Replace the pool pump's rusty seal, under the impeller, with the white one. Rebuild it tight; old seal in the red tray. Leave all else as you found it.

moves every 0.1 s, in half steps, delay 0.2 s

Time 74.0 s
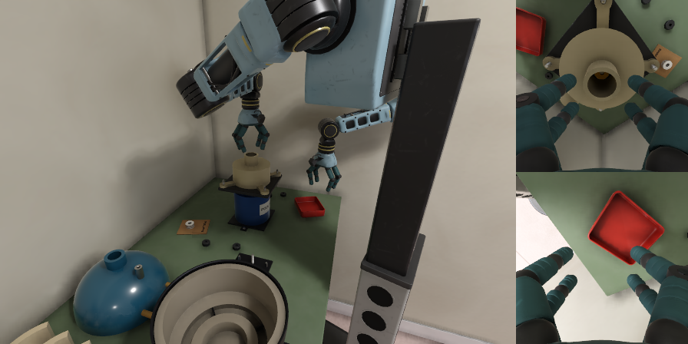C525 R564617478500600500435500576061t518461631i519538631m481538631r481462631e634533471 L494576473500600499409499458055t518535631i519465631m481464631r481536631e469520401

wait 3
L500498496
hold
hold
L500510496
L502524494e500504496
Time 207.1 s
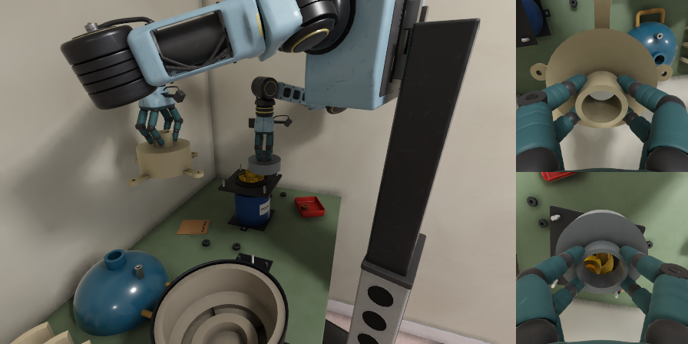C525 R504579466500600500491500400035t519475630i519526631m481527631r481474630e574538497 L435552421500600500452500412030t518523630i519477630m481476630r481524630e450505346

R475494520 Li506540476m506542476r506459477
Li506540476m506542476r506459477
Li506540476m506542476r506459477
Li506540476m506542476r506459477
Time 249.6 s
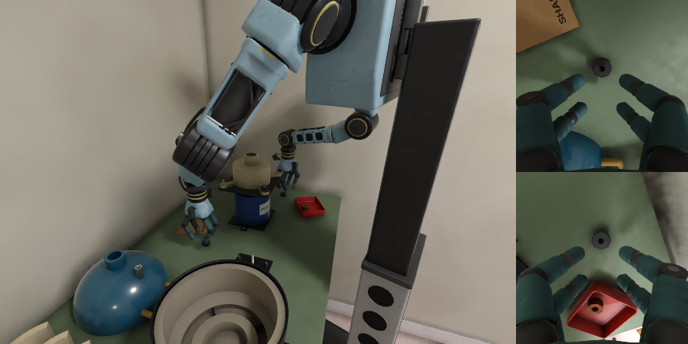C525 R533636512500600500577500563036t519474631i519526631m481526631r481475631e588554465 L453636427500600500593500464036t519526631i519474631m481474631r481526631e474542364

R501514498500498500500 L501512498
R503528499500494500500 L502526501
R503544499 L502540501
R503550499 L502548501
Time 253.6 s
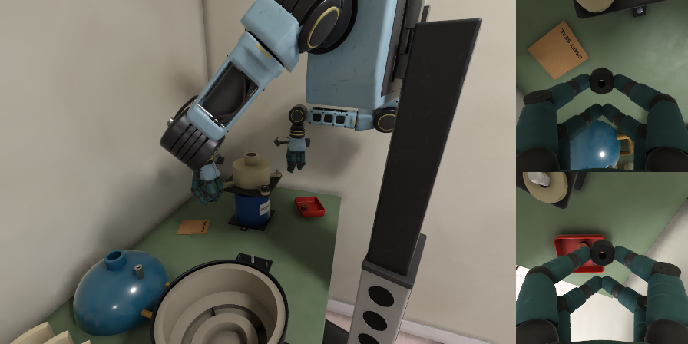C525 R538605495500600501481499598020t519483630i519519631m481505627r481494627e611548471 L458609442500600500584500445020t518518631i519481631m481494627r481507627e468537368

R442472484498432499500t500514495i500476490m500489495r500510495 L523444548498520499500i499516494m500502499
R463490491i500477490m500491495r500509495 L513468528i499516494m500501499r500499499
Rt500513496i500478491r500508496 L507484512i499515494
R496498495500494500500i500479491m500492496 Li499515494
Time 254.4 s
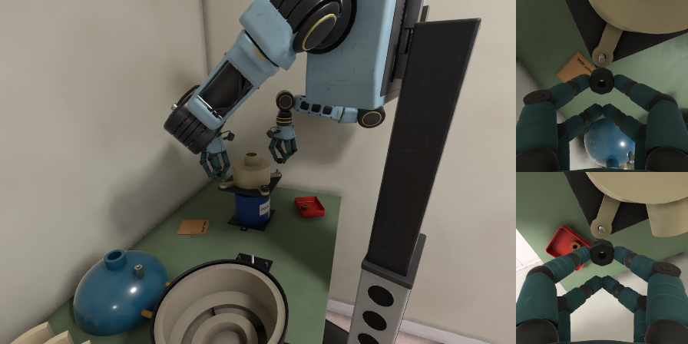C525 R525594490500600500428500569020t519482631i519518631m481506627r481494627e601547482 L463594455500600499572500431021t518518631i519481631m481494627r481508627e467533379

R490512489i500483494m500496498r500504498 L512512508i498518493m500504498r500496498
R486516484t500510497 L516518513502500501500t500490497i498518494m500503499r500497499
R486518481t500511496i500481492m500494497r500506497 L516520513i498517494
R490522486t500512496i500479491m500492496r500508496 L513522509i498517494
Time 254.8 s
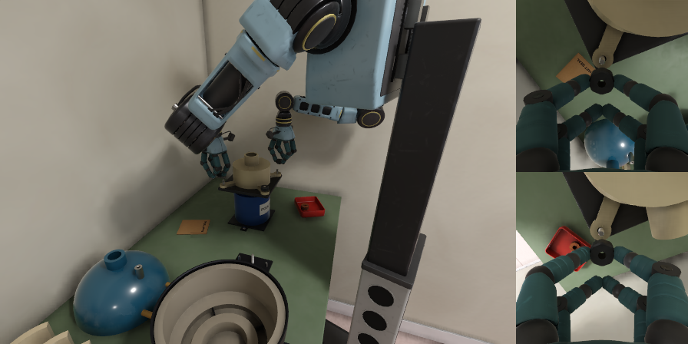C525 R525595489500600500428500569021t519482631i519518631m481506627r481494627e600548482 L464595456500600499572499431020t518518631i519481631m481494627r481507627e468534380

R495524492r500507496 L507524504i498517494m500502499r500498499
R499522494 L504522500t500491497i498516494m500501499
R500518496 L501518498i498515494r500499499
Lt500492498i498515495
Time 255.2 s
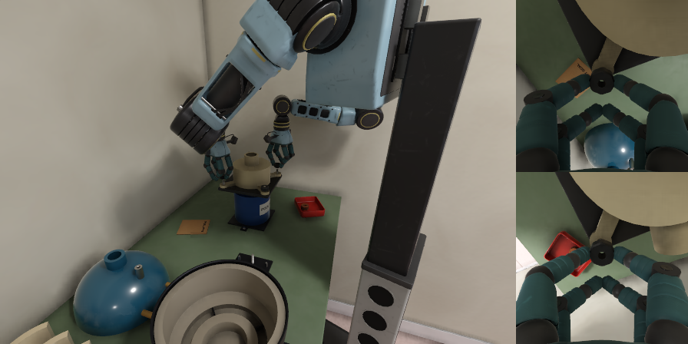C525 R523598487500600500428500569020t519482631i519518631m481506627r481494627e599549480 L466598458500600500573500431021t518518631i519481631m481494627r481507627e470534382

R501504498 Li498515495m500501500
Lt500491497i498516494m500502499
Li498516494
Li498515494
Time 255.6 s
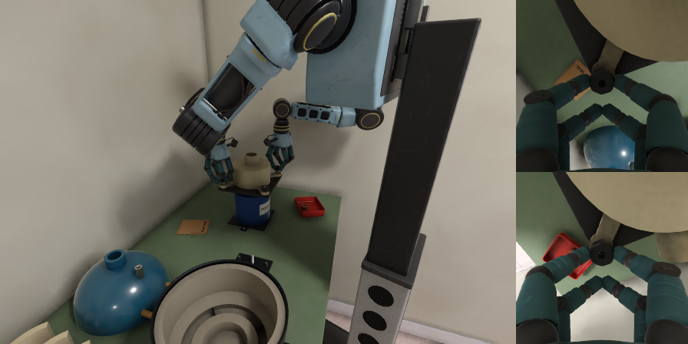C525 R523600487500600500428500569020t519482631i519518631m481506627r481494627e599549480 L466601458500600500573500431021t518519631i519482631m481494627r481508627e470535382

Li498515494m500501500r500499500
R501500498500504500500 L501500498500504500500i498516494r500498500
R502502497500508500500 L501502498500510500500i497516494m500502500
R503506495500522500500 L499506502500522500500i497516494m500502499r500498499
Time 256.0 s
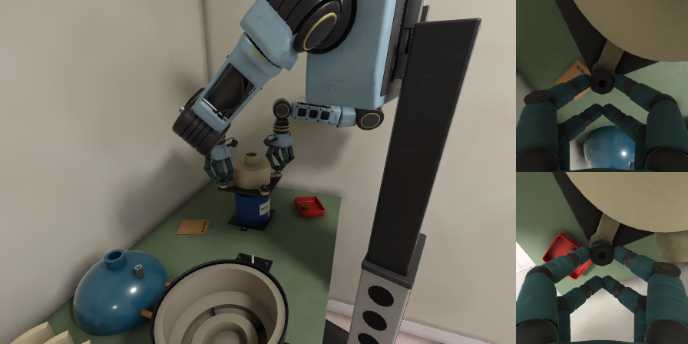C525 R523601487500600500428500569020t519482631i519518631m481506627r481494627e599549480 L466601458500600500572500431021t518518631i519482631m481494627r481508627e470535382

R504508493500538500500t500513495i500479491m500491496r500508496 L498508503500538500500i497515494e492488509
R507508490500556500500 L497506505500556500500i497514495m500501500r500499500
R508504488500574500500 L495502508500572500500t501492498i497514495m500499500r500500499
R506500487500570500500t500507498i500489496m500496498r500504498 L495500508500570500500t500496499i499507498m500499500r500499500
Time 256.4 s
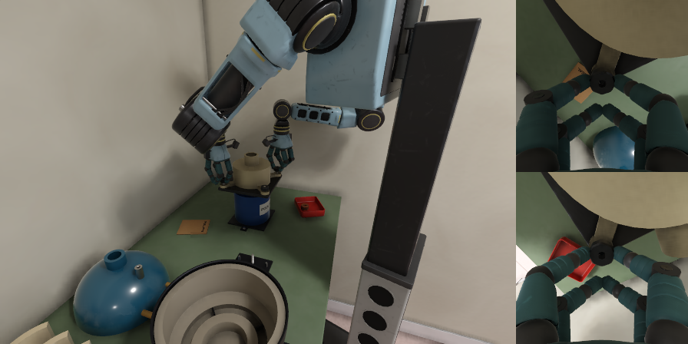C525 R523601487500600500437500578020t519482631i519518631m481506627r481494627e599549478 L466602459500600500563500422021t518518631i519482631m481494627r481508627e470534383

R504498491500548500500t500500501i500501500m500501500r500500499 L498498506500548500500t499500500i500501500m500501500r500499500
R503496495t500498500i500502500m500502500r500498500 Lt499502500i500498500m500499500r500502500
R501498498502508501500t500496500i500504500m500504500r500496500 L501498498t500504500i500496500m500496500r500504500
R503498499t500494499i500506500m500511501r500489502 L496498495t500507499i500493499m500488501r500511501
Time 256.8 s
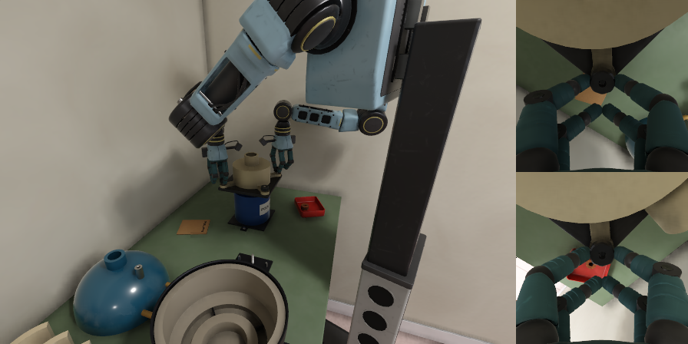C525 R524602485500600499467501594023t519481631i519520631m481507627r481493627e599552472 L465602460500600500533500406023t518520632i519481631m481493628r481508628e468532385

R509498501t500493500m500513503r500487503 L490498493m500486502r500512502
R517500504t500501500i500499500m500509503r500491503 L484498492t500499500i500501500m500491503r500508503
R524500506m500505502r500495502 L478498490i500503500m500495502r500505502
R514500511m500503501r500497501 L490498486
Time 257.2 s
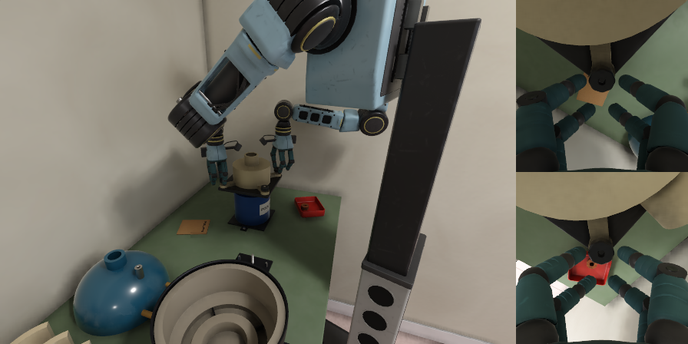C525 R524602486500600500469500595035t519474631i519525631m481517629r481483629e599552471 L464602460500600500531500405035t518526631i519475631m481483629r481517629e468532385

R487498520m500502501r500498501 L515498476m500498501r500502501
R459498509r500498501 L544500488
R441498481 L560500515
R458498461m500501500 L543502537i500506499
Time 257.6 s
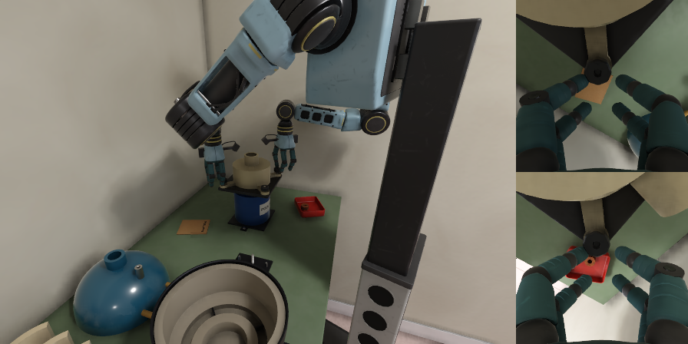C525 R526602488500600500469500595030t518476631i519522631m481520631r481480630e601551472 L463601458499600500532500405030t518522631i519476631m481479631r481521631e467532383

R506500458t501508499 L494502542i500509499
R552500479t500503499 L452498519i500504499
R574500515t500501500 L434498481i500501500
R550498537t500499500 L454496456t500496499
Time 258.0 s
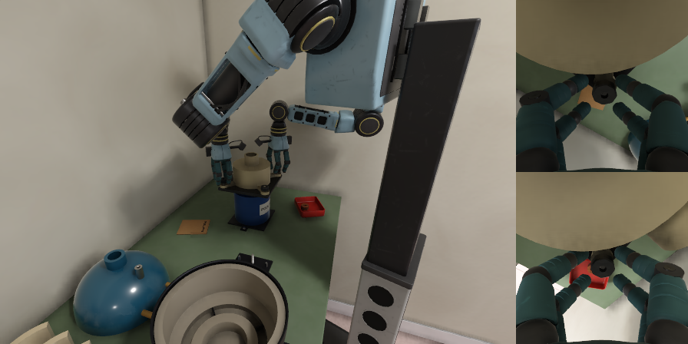C525 R521602483500600500468500595026t519479631i519521631m481521631r481479631e595553470 L467602463500600500532500405028t518522632i519478631m481479631r481521631e470532387

R496500540i500494499 L503498454t500493498
R449500517 L547500478e498510477
R428500479i500499500 L568502516t500499500e515506517
R451498459 L550502540t500501500
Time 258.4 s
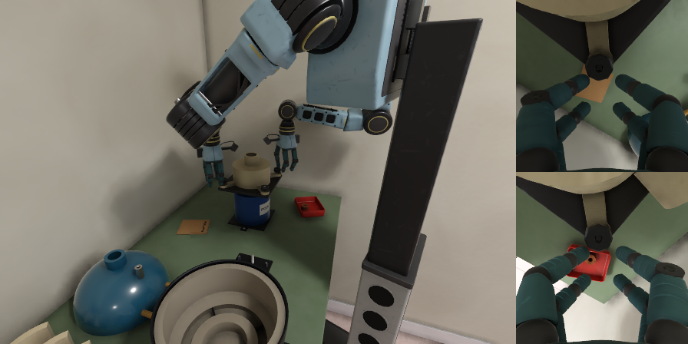C525 R527602488500600500469500595027t519479631i519522631m481521631r481479631e602551471 L462602457499600500532500405027t519521631i519478631m481479631r481521631e467532383

R504498457t501507499 L499500542i500508498
R554498480t500503500e551492495 L455498518i500504499
R576498516t500501500 L434496481
R549500539 L454496456t499497500
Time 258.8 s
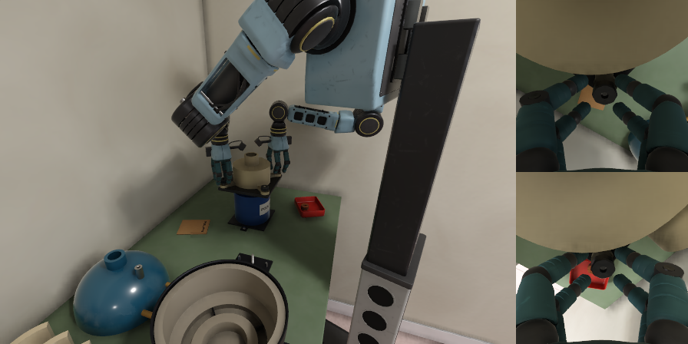C525 R521602483500600500468500595027t519479631i519522631m481521631r481479631e595553470 L467602463500600500532500405028t519522631i519478631m481479631r481521631e470532387

R496500540t500499500i500493499 L502498453t499493499
R448500518i500497499 L547500478
R428498482 L568500516t500499500
R452498460 L550502540
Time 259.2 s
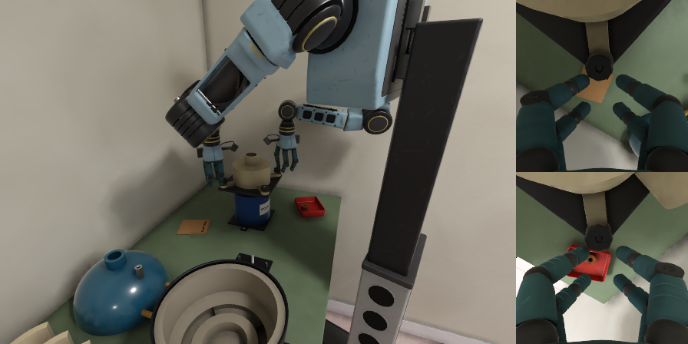C525 R527602488500600500469500595027t519479631i519522631m481521631r481479631e603551472 L462602457500600500532500405027t518522631i519478631m481479631r481521631e467531383

R504500457t500507499 L502502542
R552500479 L455498518
R574498515t500501500 L432498480i500501500
R550498537i500499500 L452498457
